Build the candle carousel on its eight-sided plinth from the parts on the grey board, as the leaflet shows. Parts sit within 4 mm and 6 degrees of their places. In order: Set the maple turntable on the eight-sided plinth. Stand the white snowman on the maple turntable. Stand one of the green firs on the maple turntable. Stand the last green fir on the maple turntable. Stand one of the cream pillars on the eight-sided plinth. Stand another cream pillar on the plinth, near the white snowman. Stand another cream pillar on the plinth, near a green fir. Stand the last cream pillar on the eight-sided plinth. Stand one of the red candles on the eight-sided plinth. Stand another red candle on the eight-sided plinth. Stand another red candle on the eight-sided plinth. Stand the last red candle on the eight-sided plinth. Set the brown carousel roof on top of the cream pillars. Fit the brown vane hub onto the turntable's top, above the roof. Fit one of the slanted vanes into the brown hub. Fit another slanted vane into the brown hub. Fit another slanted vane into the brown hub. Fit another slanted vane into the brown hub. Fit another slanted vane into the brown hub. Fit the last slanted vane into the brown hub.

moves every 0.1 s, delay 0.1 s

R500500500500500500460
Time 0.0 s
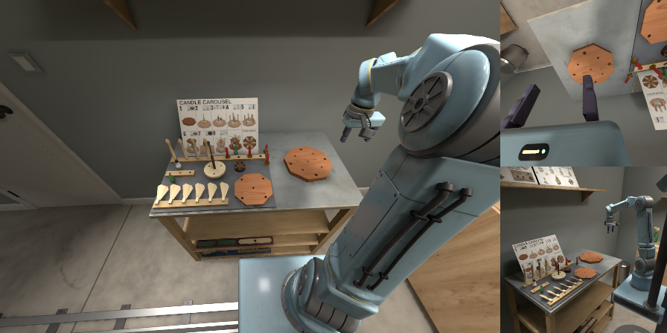C547 R579589368500600501400500495072e555521292

R490502503500500500460
R474506509500500500460
R459511514
R449514518
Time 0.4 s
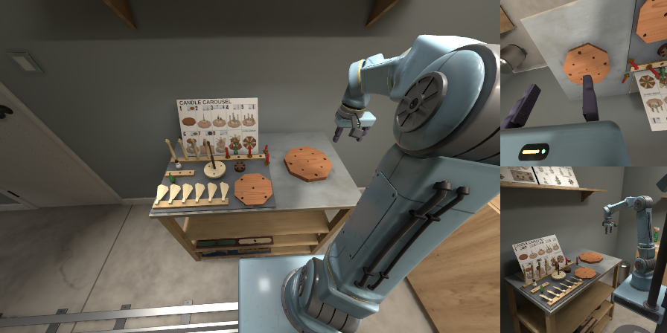C547 R574591370500600501400500495071e554521293

R443515519500500500462
R442515519
R441514520
R442514520
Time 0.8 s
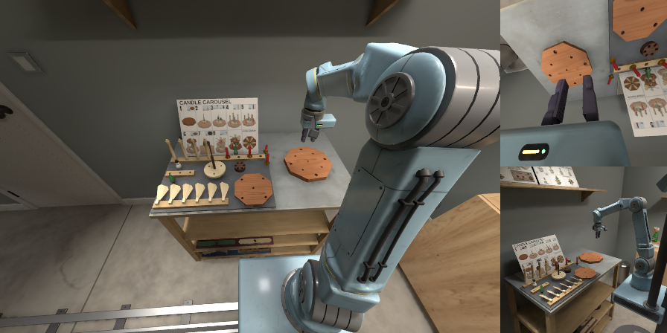C547 R546598379500600501400500495024e550523300

R441515520501500500500
R441516520
R442515520
R442515520
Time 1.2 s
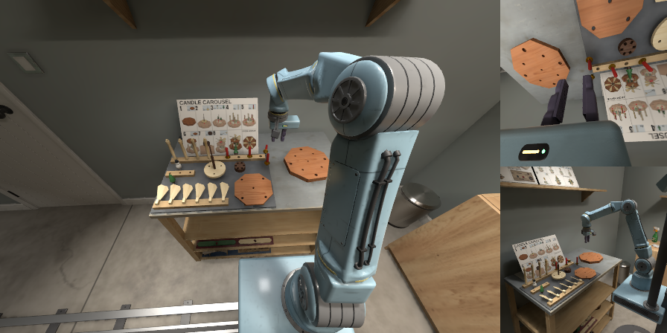C547 R523603386500600501400500495024e543527311

R444514519
R446514518
R454512515
R466509511501500500500
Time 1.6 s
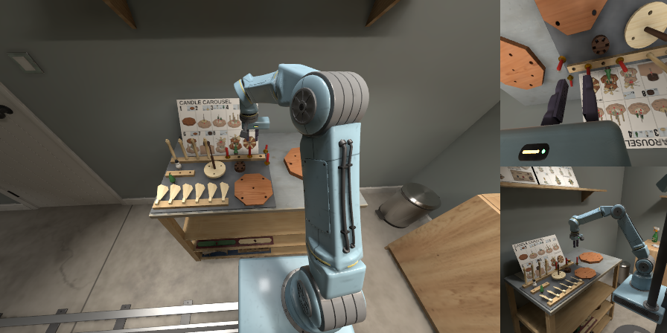C547 R496610395500600501400500495024e533535324

R481505506
hold
R500500501500500500500
hold
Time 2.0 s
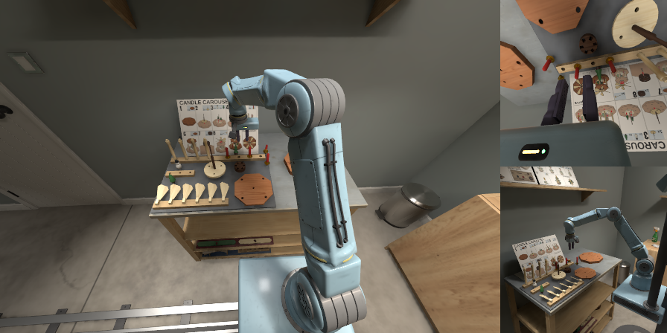C547 R489612398500600502400500495024e527540329

R500500500
B500505500
B500516500
B500531500
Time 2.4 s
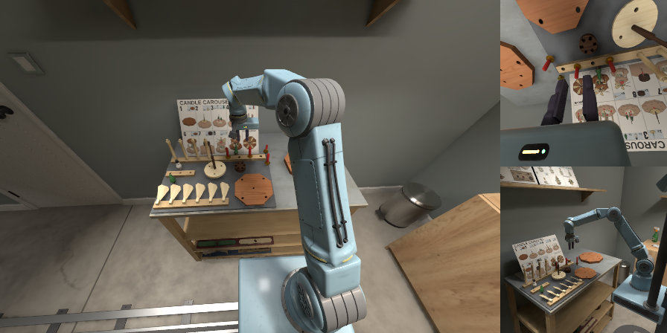C547 R488612398500600501400500495024e527540329

B499544500
B499551500
B500552500
B500546500
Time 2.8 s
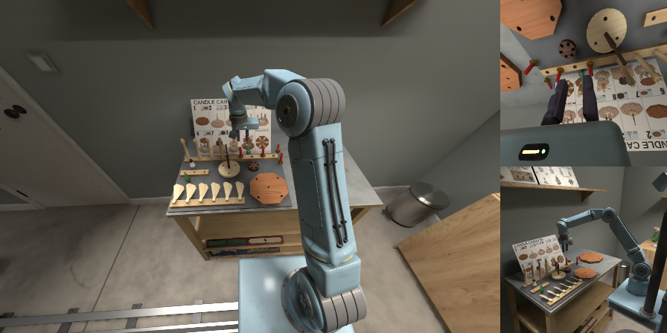C547 R489612398500600502400500495024e530540329

B500536500
B500522500
hold
hold
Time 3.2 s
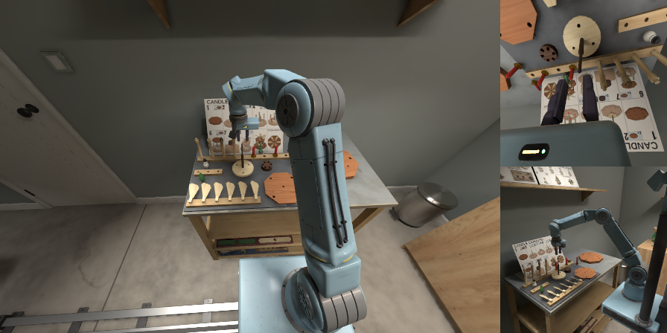C547 R489612398500600501400500495024e528540329

hold
hold
hold
hold
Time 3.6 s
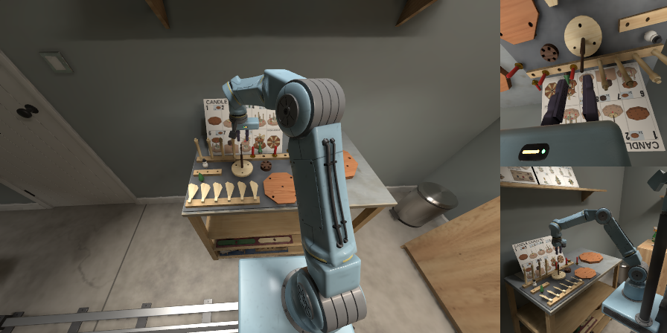C547 R489612398500600501400500495024e527540329

R498509499
R496518499499500501500
R497523499
R500523500
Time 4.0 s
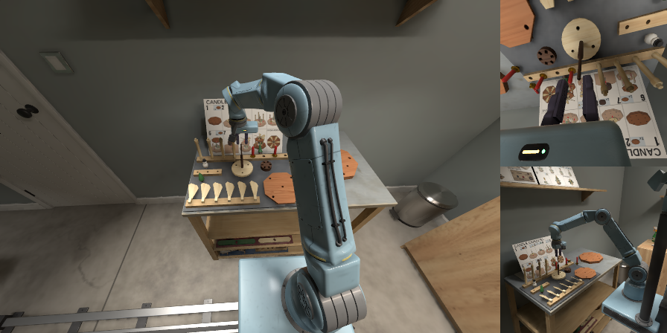C547 R488617397499600501400499495024e527541330

R501522500
R501522500
R502517500
R502510500
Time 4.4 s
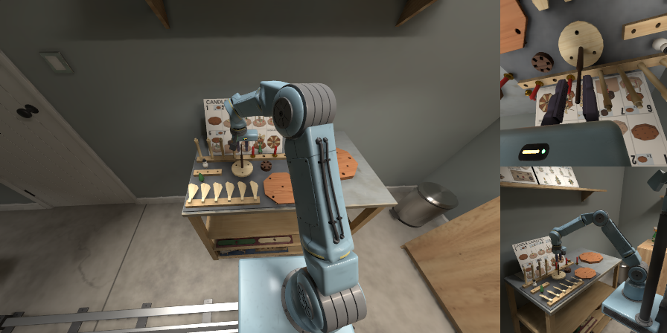C547 R488627397499600500400499495024e526543333

R501504500
hold
hold
R500500500500500500476
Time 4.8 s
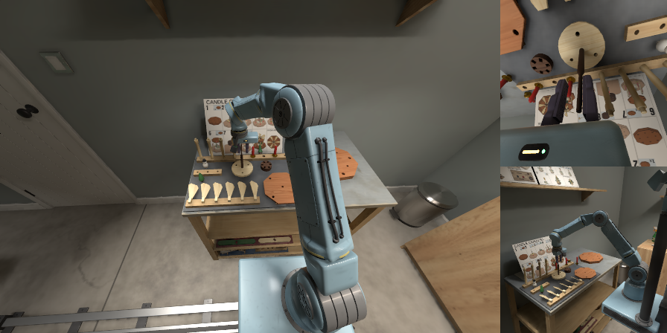C547 R488629397499600501400499495024e526544333

R501500500
hold
hold
hold
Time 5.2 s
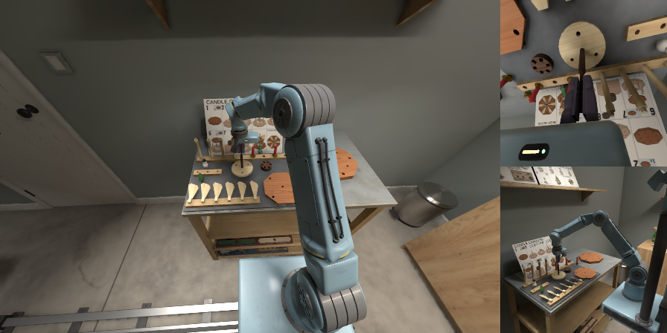C547 R489629397499600501400499495005e526544333

hold
hold
hold
R500491500
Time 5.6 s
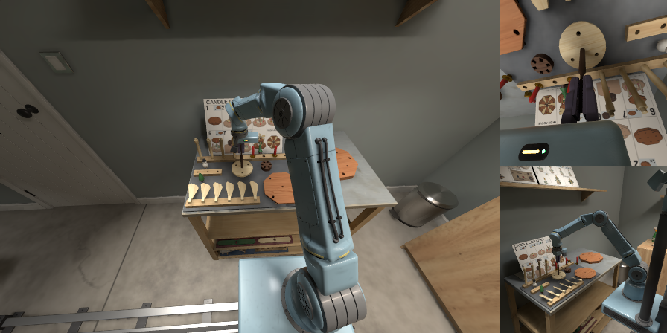C547 R489629397499600501400499495004e526544333

R500482500
R500477500
R503477501
R519478503500499500500
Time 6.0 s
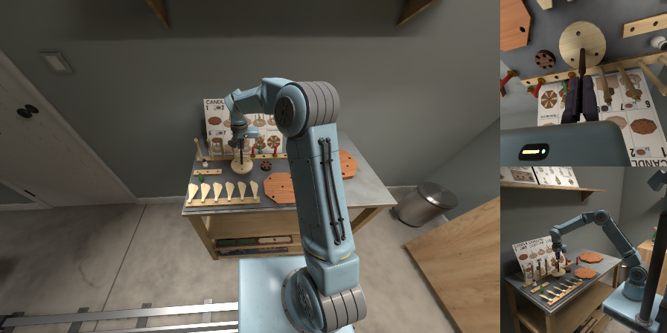C547 R489621397499600501400499495004e527542331

R537477506
R550475507500499500500
R556473507500498500500
R560475508500498500500
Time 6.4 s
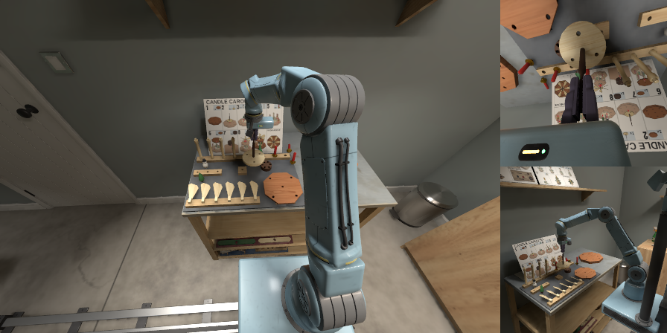C547 R506611400499600501400499493004e534538328

R562479509500498500500
R562484509500498500500
R564487509500498500500
R564493509
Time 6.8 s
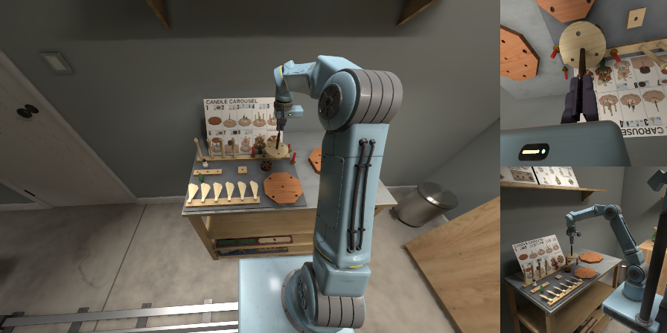C547 R530603404499600501400499490004e545535325

R564498510500498500500
R564502509
R565507509500498499500
R564513509500498499500
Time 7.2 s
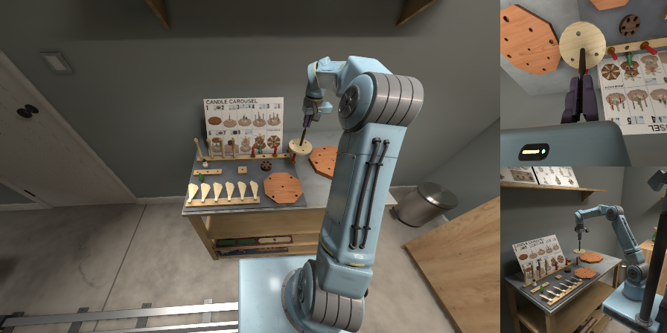C547 R562602408499600501401499487004e556537327

R563518509500498500500e532518513
R560523509500498500500e533521514
R557527508
R554530508500499500500
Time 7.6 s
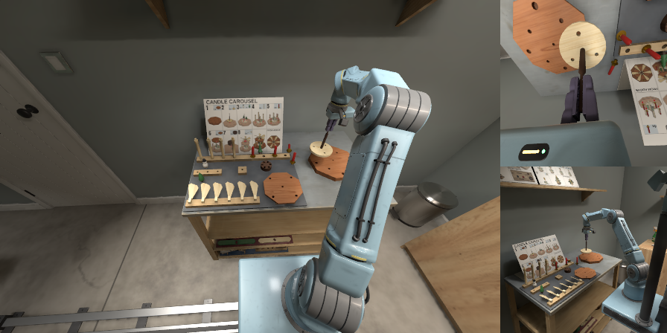C547 R589610412499600500401500484004e570545333

R550530507500498500500
R539524505
R525516504
R512507502
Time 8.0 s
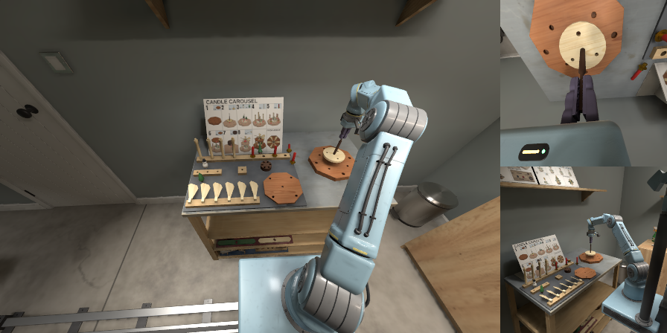C547 R609622415499600500402499482004e581556339

hold
hold
hold
R500501500500499500500
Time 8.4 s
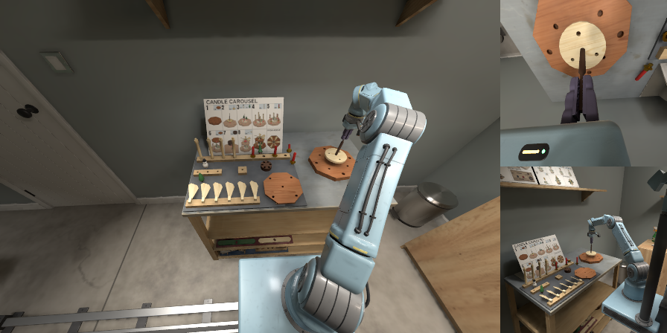C547 R611623416500600501402500482004e583558340

R500502499
R500504499
R500505500
R500505500
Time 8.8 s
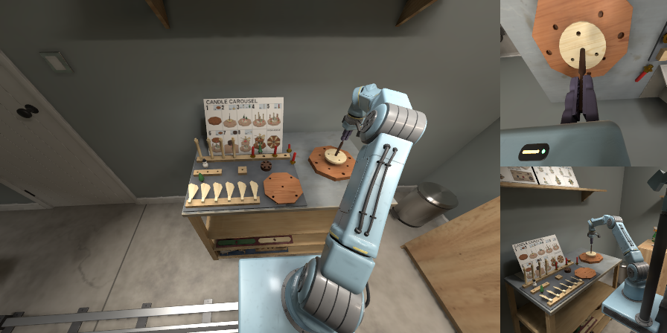C547 R611625415500600501402500481004e583558340

R500505500
R500504500
R500504500
R500504500
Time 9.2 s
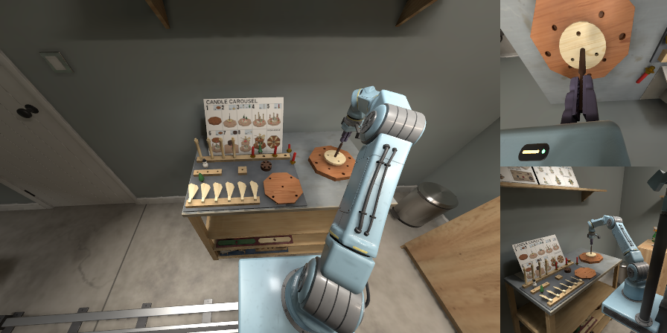C547 R611627415500600501402500481004e583559340

R500505500
R500505500
R500504500
R500504500
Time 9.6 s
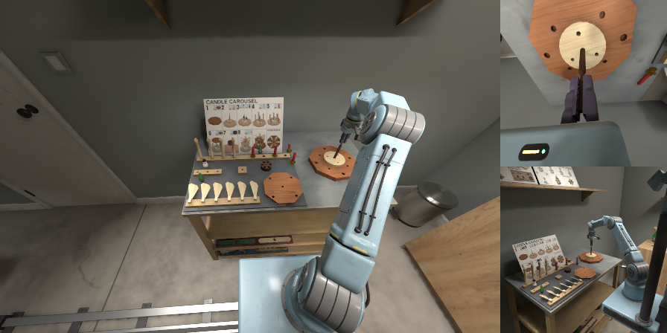C547 R611629415500600501402500482004e584559341

R500503500
hold
hold
R500502500500500500510
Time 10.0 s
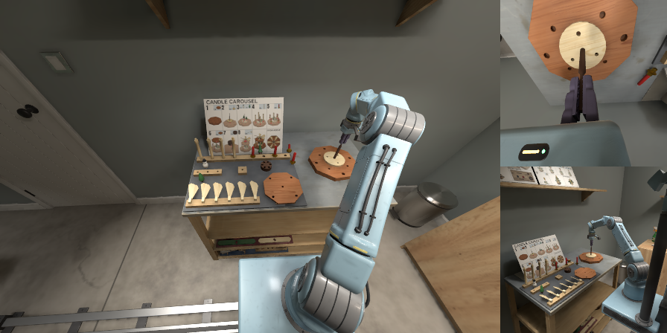C547 R611629416500600501402500482004e584559341

R500500500500500500509
R499498500
R499496500
R499488500
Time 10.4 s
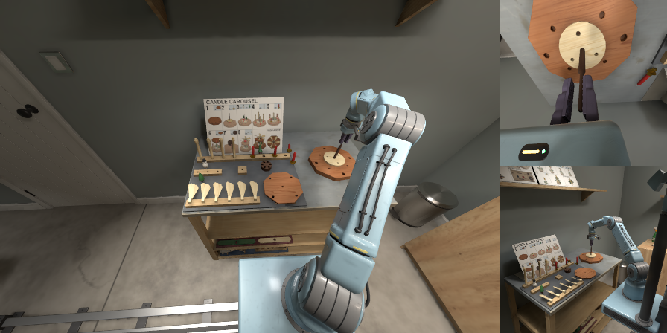C547 R611629415500600501402500482015e584559341

R500478500
R500474500
R500475500
R500474500
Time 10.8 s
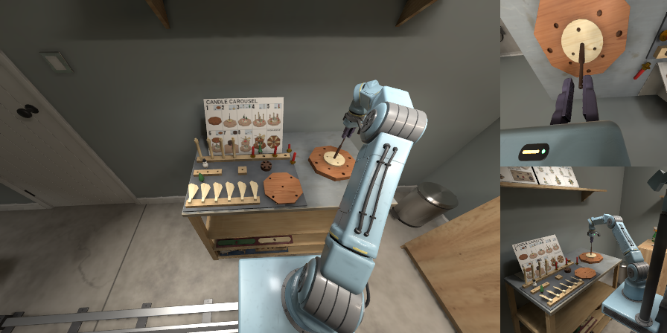C547 R611620415500600501402500482015e582557340

R496475500500500500522
R479486499501501500500
R460496498503503500500
R446499497504504501500
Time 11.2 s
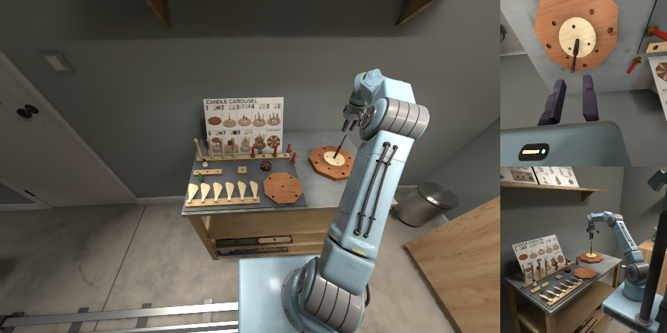C547 R604612415500600502401500483034e579554338

R440500497504504501500
R439500497504504500500
R437500497504503500500
R437500497504503501500
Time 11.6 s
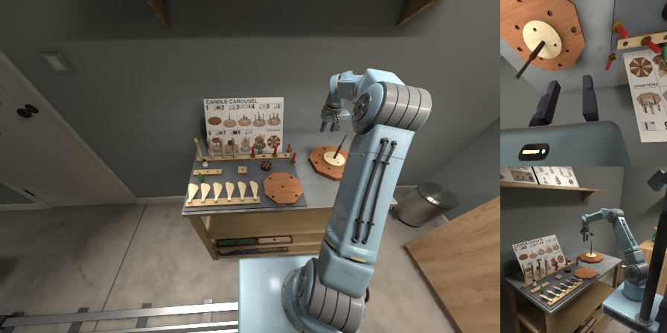C547 R578612414499600509401500489037e567543332

R438500498504504501500e476488490
R437499497504504500500
R437499497504504500500
R438500497505504500500
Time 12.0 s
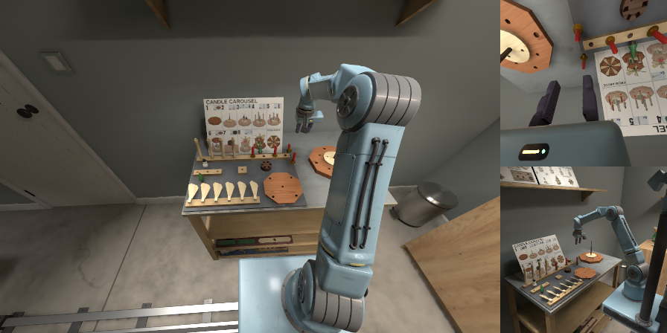C547 R550612412499599515400500495037e555537327

R439500497505504500500
R437500497504504500500
R438500498504504500500
R437501498505504500500
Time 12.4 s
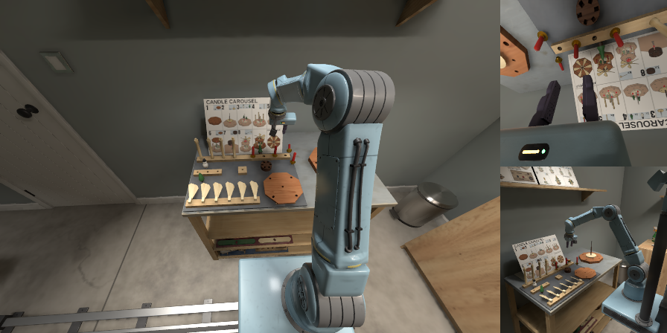C547 R522612411500598521400500501037e543535325

R438503498505503500500
R439508497504503500500
R440513497504504500500
R440517497505504500500
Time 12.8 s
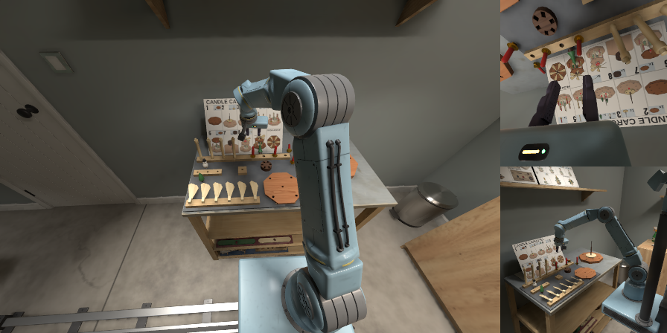C547 R495614409502596528400500507037e528537325

R442520498505504500500
R443525498505504500500
R445528498505504499500
R446530497505504499500
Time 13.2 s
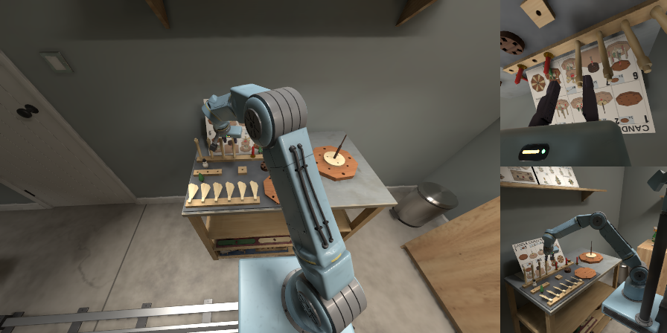C547 R469624408504594534401499513037e512544328

R448531497504504499500
R451530498504503499500e463531505
R453529498504503500500
R464522498504502500500
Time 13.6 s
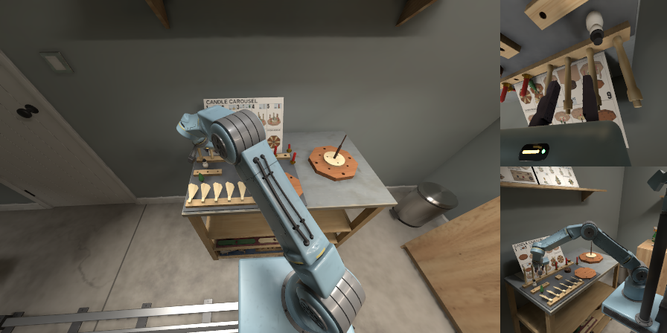C547 R447637407507592539402500519037e494557330

R476514499503501500500
R489506499
hold
hold
